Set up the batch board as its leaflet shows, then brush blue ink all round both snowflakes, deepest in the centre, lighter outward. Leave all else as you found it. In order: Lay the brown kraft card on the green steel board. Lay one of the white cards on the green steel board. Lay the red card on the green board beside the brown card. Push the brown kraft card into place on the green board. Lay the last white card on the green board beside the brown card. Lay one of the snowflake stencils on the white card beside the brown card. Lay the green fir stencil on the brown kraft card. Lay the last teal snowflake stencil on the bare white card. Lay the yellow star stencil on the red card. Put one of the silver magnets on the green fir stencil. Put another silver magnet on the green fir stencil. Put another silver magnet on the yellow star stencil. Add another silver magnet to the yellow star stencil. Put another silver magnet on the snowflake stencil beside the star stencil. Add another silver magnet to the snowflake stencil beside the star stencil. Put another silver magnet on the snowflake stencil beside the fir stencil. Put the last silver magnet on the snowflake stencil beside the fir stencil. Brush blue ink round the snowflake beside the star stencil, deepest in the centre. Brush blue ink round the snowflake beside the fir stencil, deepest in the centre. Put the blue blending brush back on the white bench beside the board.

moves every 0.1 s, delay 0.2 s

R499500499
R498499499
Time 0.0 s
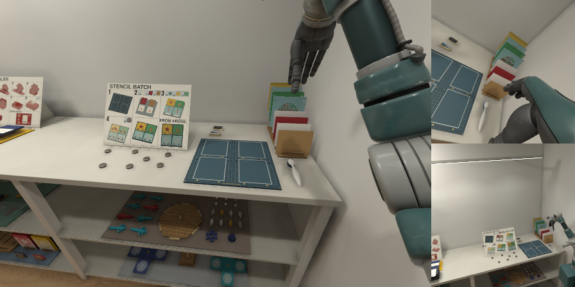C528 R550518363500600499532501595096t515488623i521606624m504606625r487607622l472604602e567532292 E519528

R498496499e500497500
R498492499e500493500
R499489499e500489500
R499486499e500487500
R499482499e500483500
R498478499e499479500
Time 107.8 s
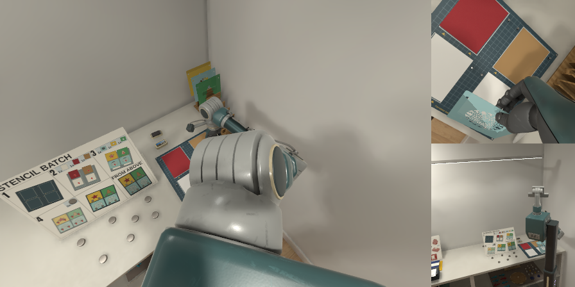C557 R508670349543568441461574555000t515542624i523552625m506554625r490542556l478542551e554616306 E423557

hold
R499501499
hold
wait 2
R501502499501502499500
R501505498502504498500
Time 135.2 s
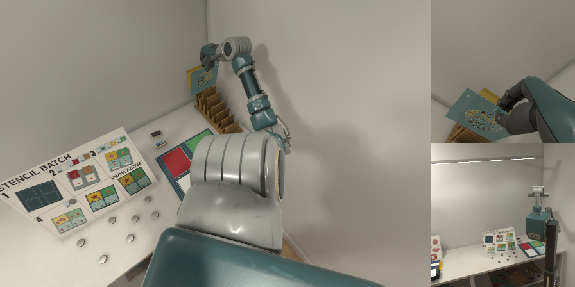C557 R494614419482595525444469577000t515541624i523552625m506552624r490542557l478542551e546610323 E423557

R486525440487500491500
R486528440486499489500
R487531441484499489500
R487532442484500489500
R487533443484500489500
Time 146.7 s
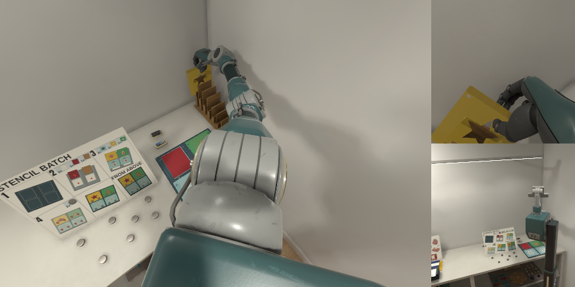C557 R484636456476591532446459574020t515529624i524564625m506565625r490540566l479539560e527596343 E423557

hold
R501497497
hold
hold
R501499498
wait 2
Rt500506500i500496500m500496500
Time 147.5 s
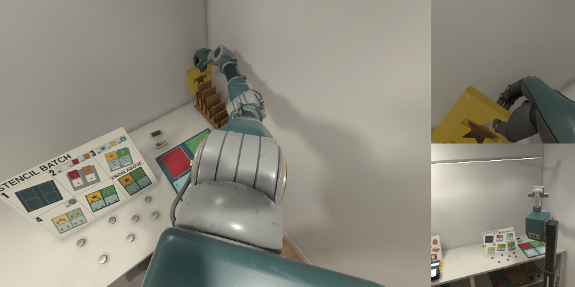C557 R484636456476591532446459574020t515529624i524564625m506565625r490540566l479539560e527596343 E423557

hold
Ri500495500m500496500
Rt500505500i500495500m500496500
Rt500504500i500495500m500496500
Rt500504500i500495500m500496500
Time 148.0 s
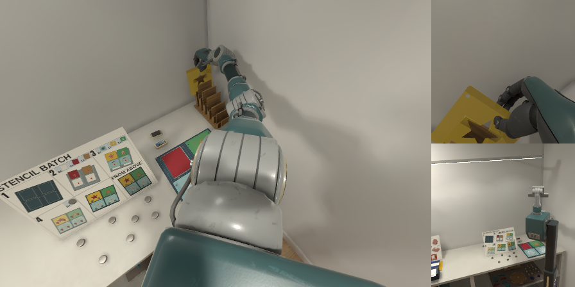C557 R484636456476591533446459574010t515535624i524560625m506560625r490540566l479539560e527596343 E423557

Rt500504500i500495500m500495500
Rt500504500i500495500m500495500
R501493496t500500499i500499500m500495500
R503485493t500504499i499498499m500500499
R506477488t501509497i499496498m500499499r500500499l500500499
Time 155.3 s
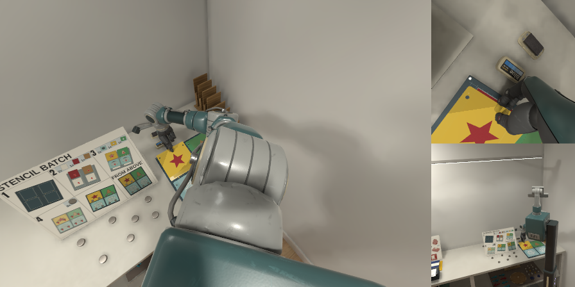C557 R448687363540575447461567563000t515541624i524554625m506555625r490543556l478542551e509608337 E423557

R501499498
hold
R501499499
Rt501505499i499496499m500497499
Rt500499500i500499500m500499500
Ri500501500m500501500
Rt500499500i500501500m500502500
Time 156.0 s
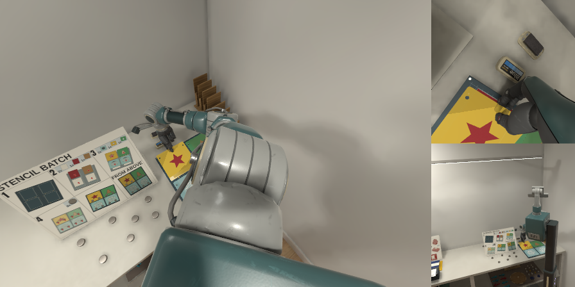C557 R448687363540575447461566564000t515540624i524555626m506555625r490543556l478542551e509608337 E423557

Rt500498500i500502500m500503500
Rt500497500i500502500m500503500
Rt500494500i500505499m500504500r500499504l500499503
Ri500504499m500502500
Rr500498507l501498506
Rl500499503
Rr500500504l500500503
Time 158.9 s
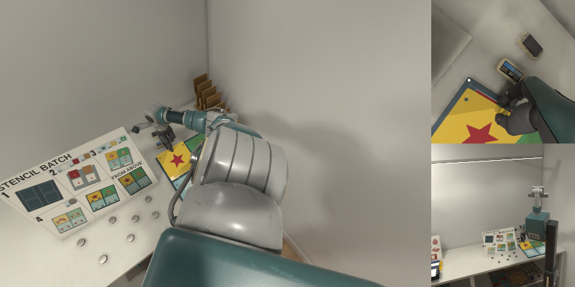C557 R448687364540575447461566564000t515540624i524554625m506554625r490540559l479540553e508608337 E423557

Rt500498500i500502500m500502500r500500501
Rt500497500i500503500m500503500
Rt500495500i500504500m500504500
Rt500497500m500503500
Rt500499500
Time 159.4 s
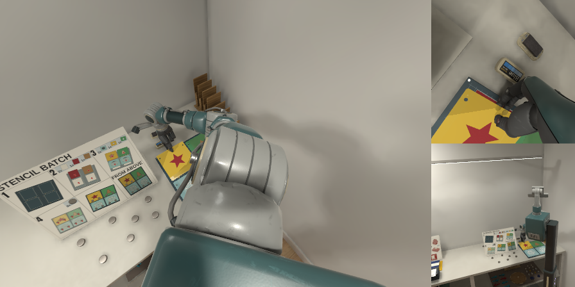C557 R448687364540575447461566564006t515537624i524557625m507558625r491540561l479539555e508608337 E423557

hold
R490491513503500502500
R471478539507500506500
R466474546508500506500
R479484527505500504500t500499500r500500502l500500502
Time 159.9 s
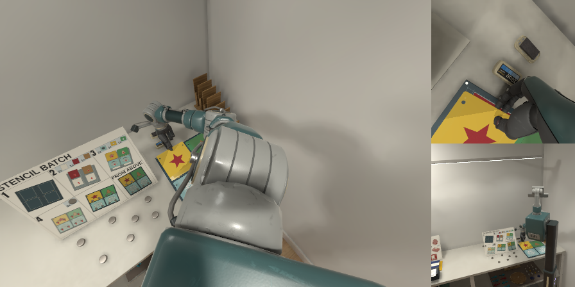C557 R445686368539577449460564566011t515535624i524560625m507560625r491540561l479539555e507607337 E423557

Rl500500503
hold
Rr500500502l500500502
Rt500499500l500500502
Rr499500502
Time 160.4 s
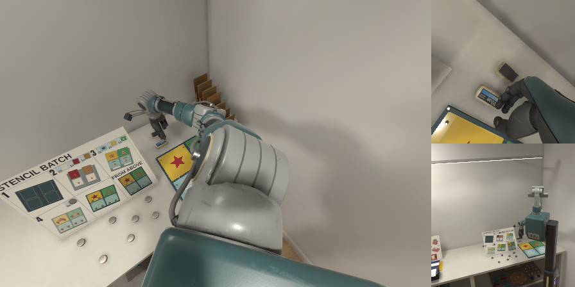C557 R438680378535582454457558569012t515534624i524560625m507560625r491540563l479539558e498604339 E423557

hold
R500499498
hold
R501499498
hold
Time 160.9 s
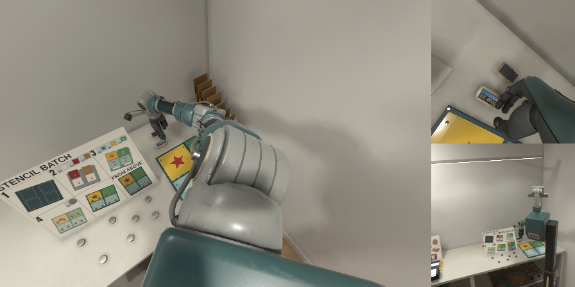C557 R437680378535582454456558569012t515533624i524560625m507560625r490540566l478539559e498604339 E423557

hold
R501491498
R501484498
R501485499
hold
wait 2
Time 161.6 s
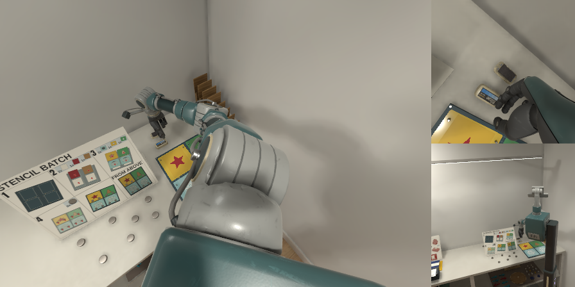C557 R437676378535582454456557569012t515533624i524560625m507560625r490540566l478539560e500603340 E423557

Rt500499501i500503501m500500499
Rt500490503i499514503m499494494
R501499498t500474502i497529502m498483476
Rt501464499i495536498m499483460
Rt501466496i496531495m500492460
Rt500478496i494518496m501499477
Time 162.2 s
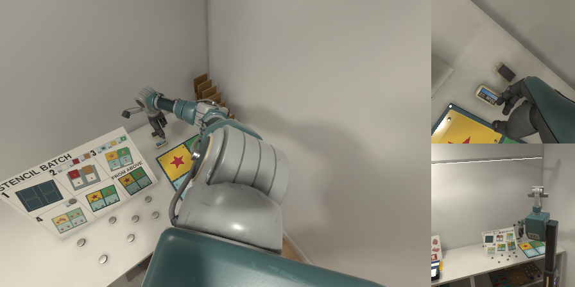C557 R437676378535582454457558569026t515522627i523575628m506552616r490540566l478539560e500603340 E423557

Rm501500492
Rm501501496
hold
hold
hold
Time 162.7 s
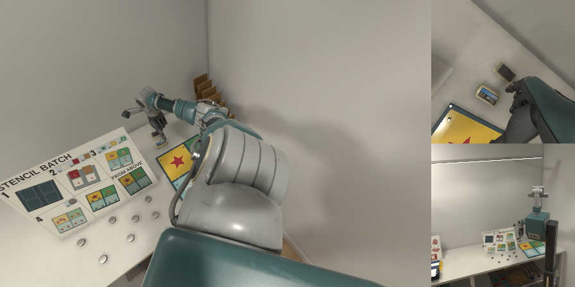C557 R437676378535582454457558569071t515488623i515606624m506542577r490540566l478539560e500603340 E423557

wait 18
R511493492501500501500t500511502i499495502
R521486483503500502500t501516501i500489502
R531481471506500504500t500516497i500489501
R533479460507499506500t500512492i500488498
R529484448508499507500t501512484i500489491
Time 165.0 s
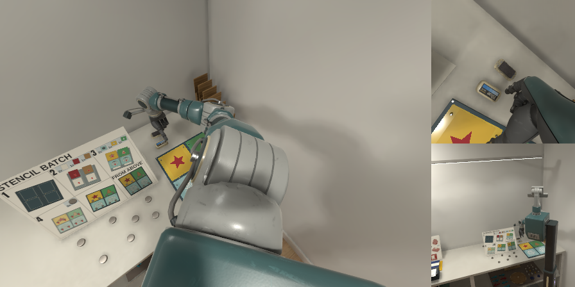C557 R441674375534583455456556570060t515497624i515600625m506544574r490540566l478539560e508602341 E423557

R521491440508499507500t501509486i501487484
R510502435508499507500t500505491i501489485
R500510434508499507500t500504496i500497492
R493516435509499507500t500503499i500497497
R490517436509499507500i500499499m500500499
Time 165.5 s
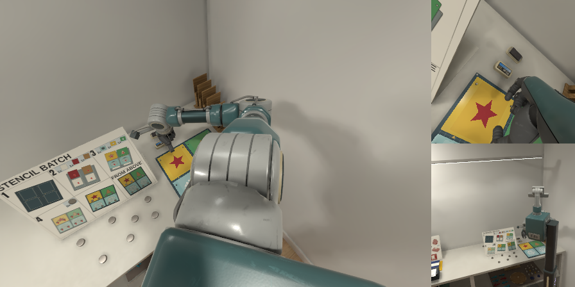C557 R452669351524592469449539577031t516515608i516578610m506544574r490540566l478539560e535599339 E423557

R489518436508499508500i500500499m500499500
R489518436508499507500t500501500i500499500
R489518436509498507500e495531463
R489518437509499507500e493529461
R490518440508499507500m500501500e494526460
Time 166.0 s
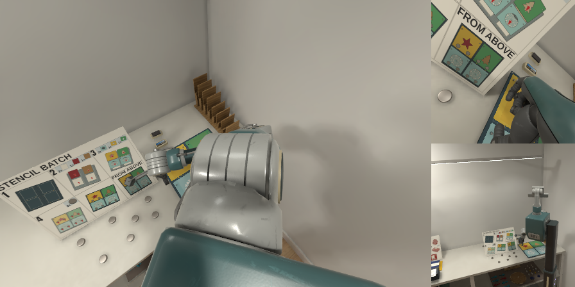C557 R447677320513598484444521580027t516518607i516577607m506543574r490540566l478539560e536615324 E423557

R491516445508499506500e493523461
R493513456507499505500
R495509468505499504500
R497505482
hold
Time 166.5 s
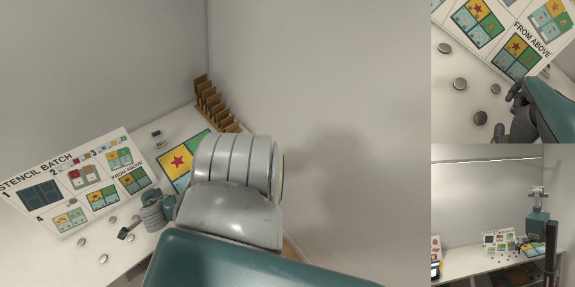C557 R442685293503600498441503581026t516519607i516575608m506544574r490540566l478539560e532628305 E423557

hold
hold
hold
hold
R501500500
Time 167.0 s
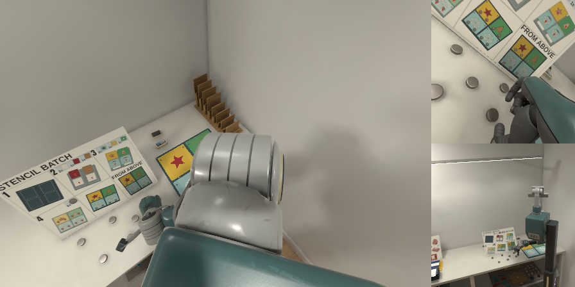C557 R441687288501600500441500581026t516519607i516575608m506544574r490540566l478539560e531629301 E423557

hold
hold
R501500499
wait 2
R499510501
R499520503
R499523503
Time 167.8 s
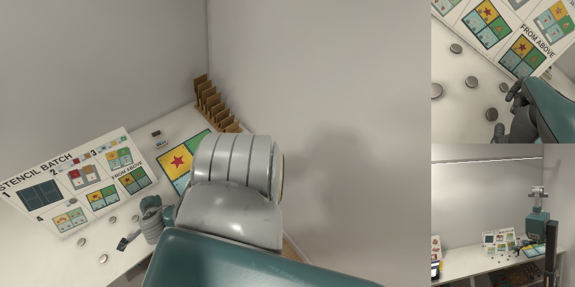C557 R441687289501600500441500581026t516519607i516575608m506544574r490540566l478539560e532629302 E423557

R500519501
R500511499
hold
R500500499
hold
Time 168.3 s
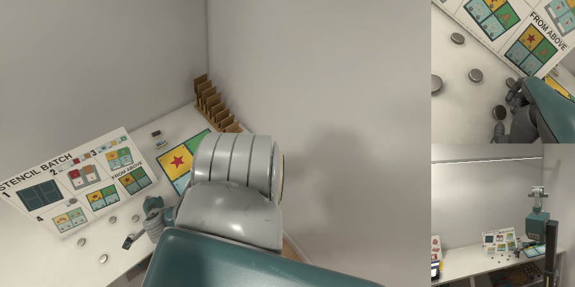C557 R441696290501600500441501581026t516519607i516575608m506544574r490540566l478539560e531630300 E423557

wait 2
R500501499
R500502499
R500503499
R500503499
R500503499
R500503499
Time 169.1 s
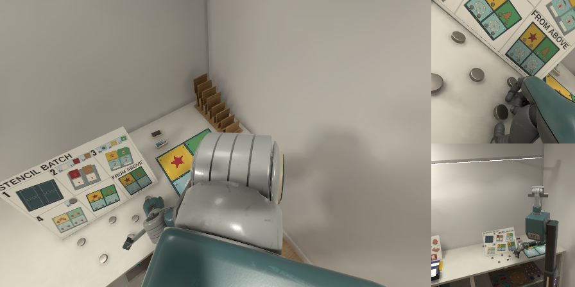C557 R440697290501600500441500581026t516519607i516575608m506544574r490540566l478539560e531630300 E423557

R501500499
R501499499
hold
hold
hold
hold
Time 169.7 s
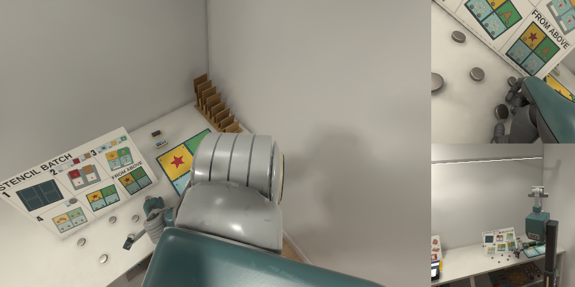C557 R441697290501600500441500581026t516519607i516575608m506544574r490540566l478539560e531630300 E423557

R499500498500500501500
hold
R499500498500500501500
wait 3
Rt501505500i501495500
hold
Ri501495500
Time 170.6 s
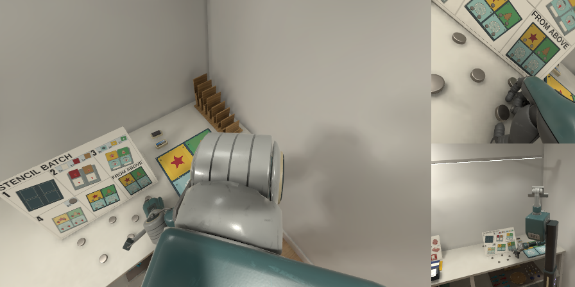C557 R440697289500600500441500581026t516519607i516575608m506544574r490540566l478539560e531630300 E423557

Ri500495500
Ri500495500
Rt500502500i500495500
Rt500503500i500495500
Rt500504500i500495500
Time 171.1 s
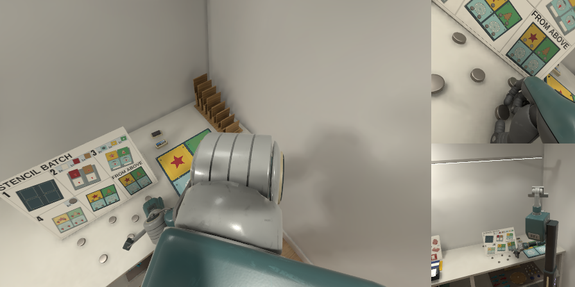C557 R440697289500600500441500581017t517524607i517567608m506544574r490540566l478539560e531630300 E423557

Rt500500499i500499499
Rt500502498i500497498m500500497r500500498l501500498
R501493499t501503498i501497498r500500497
R501480499t501504499i501496499m500500497l501500497
R503470501500501500500m500500497r500500497
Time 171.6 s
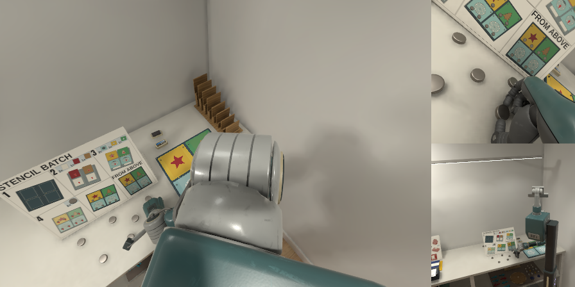C557 R440697289500600500441500581014t517526606i518564608m507544573r490540565l479539559e531630300 E423557

R506466506500503500500m500500497r500500497l501500498
R515473517500507500500t499502499m500500497l500500498
R526484531500512500500m500500497r500501497l500500498e522487515
R536494542500516500500e528482517
R540498548500518500500m500500497r500501498l500501498e531480515
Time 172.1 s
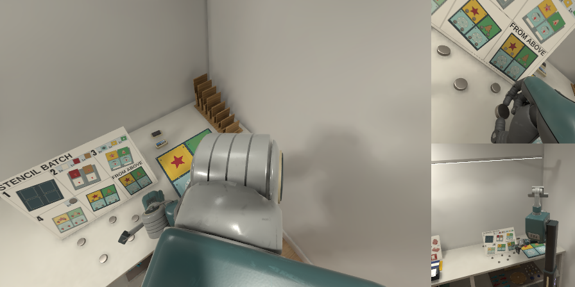C557 R444684294499600500446500584013t518527607i518565608m507544568r490540561l479540555e535628302 E423557

R541499549500519500500e531479512
R541499549501519500500e529479511
R540499549501519500500t500502499i500495498r500501499l500501499e527478510
R540499549500519500500e525478508
R540499549500519500500e523479507
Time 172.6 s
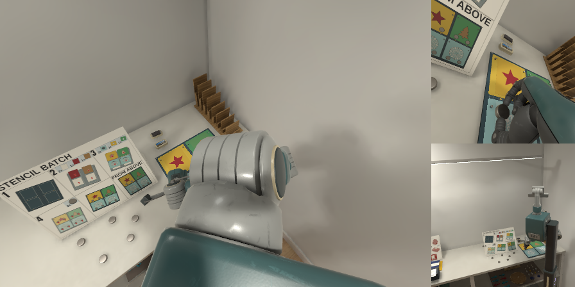C557 R464683318499600500476500597013t517527607i518565608m507544565r490541558l478541553e550618309 E423557

R540499549501518499500e520481505
R540499549501518499500e518482504
R540499550500519500500e515483503
R541499550500519500500e513486503
R541499550500519500500e510488503
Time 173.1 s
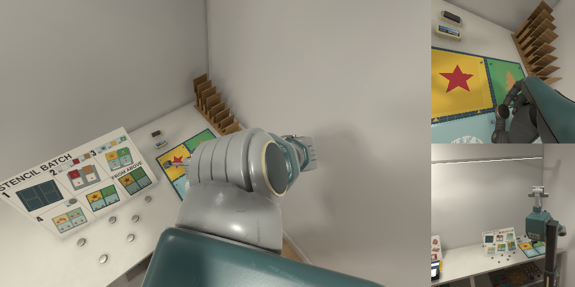C557 R485683343499600500508500600013t517527607i517565608m507544565r490542557l478541552e561608312 E423557

R538501546501518499500e505493503
R532506540501516499500e500498502
R523514528501511499500e496503501
R512520515500506500500
R504518505
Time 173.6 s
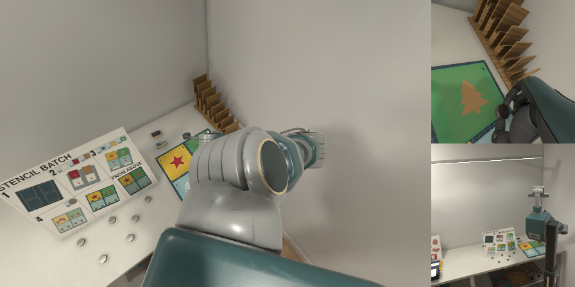C557 R504684366499600500538500593013t517527607i517565608m507544565r490542557l478541552e565603312 E423557

R500510500
hold
hold
hold
hold
hold
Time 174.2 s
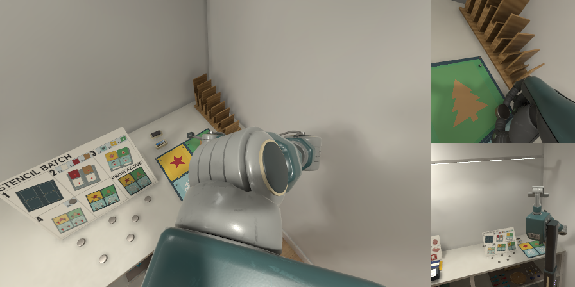C557 R506690369499600500540501591013t517527607i517565608m507544565r490542557l478541552e563605312 E423557

R498499500
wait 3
R499506499
R499511500
R499513500
R499509500
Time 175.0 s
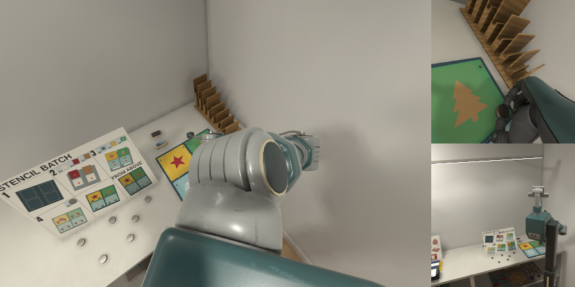C557 R505691369499600500540500591013t517527607i517565608m507544565r490542557l478541552e562606312 E423557

R499505499
hold
R500500499
hold
hold
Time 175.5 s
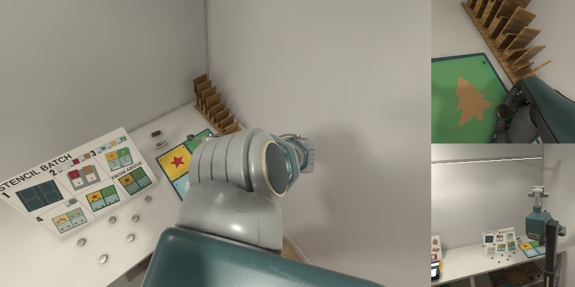C557 R505695369499600500540501591013t517527607i517565608m507544565r490542557l478541552e561608311 E423557

hold
Rt500501499i501496498
Ri500499500
Rt500499500i500501500
Rt500498500i500501500
Rt500497500i500502499
Rt500497500
Rt499495500i499506500m500500501r500500501l500499501
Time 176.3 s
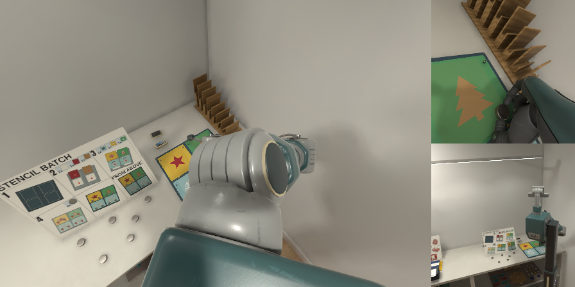C557 R505695369499600500540501591015t517526607i517567608m507544565r490542557l478541552e561608311 E423557

Rt499494500i499508500m500499505r500498503l501499504
Rm500500506r500499506l500500503
Rm500500506r500499505l500500503
R499498499m500500505r500500504
R499487499l500500502
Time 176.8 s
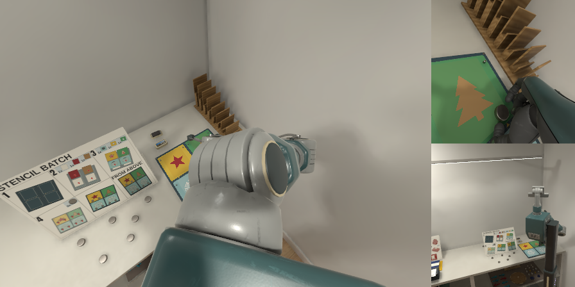C557 R505695369499600500540501591026t517518607i516575608m507543570r490540562l478541555e561608311 E423557

R498477498r500500502e508489506
R493475493501495499500r500500502
R485481486501488498500l501498502
R475490478501481498500
R468496473502476498500
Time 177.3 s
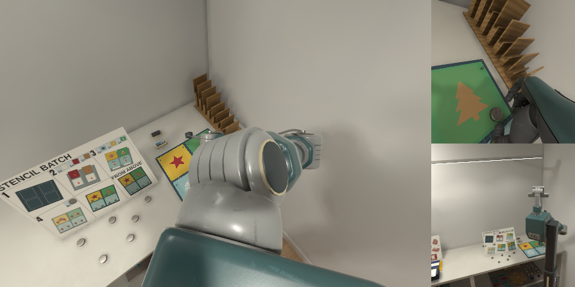C557 R503687368500600501536499593026t517518607i516575608m507543574r490540566l478541558e563604313 E423557

R465499470502473497500e495495511
R464499469502472497500e493495513
R464499470502472497500e491497514
R465500469502473498500e490499513
R464500469502473498500
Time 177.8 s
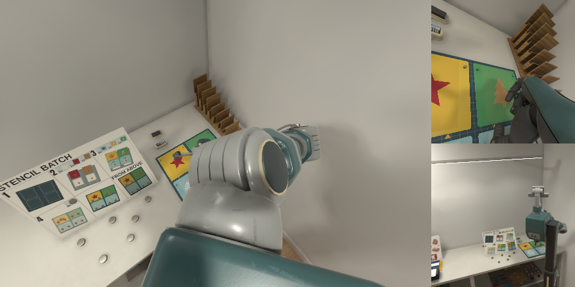C557 R488686355504600504494496600026t517518607i516575608m507543574r490540566l479539559e563602317 E423557

R464500469502472498500
R465499469502472497500
R465499469502473497500
R465499469502473497500e480501516
R465500469502472498500
